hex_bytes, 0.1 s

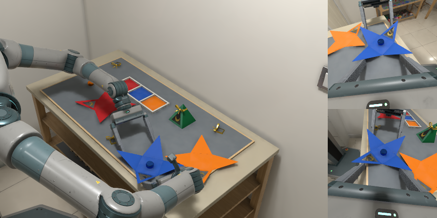R 9 1084 966, -36 67 65, 87 0 49, 128. L -86 1084 1133, 37 67 -65, -87 0 -49, 128. Base. Camera 1115, 1 61 79, 100 -2 0

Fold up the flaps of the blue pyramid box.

81C80080180484480400081E7F880080083E7FE002800800800
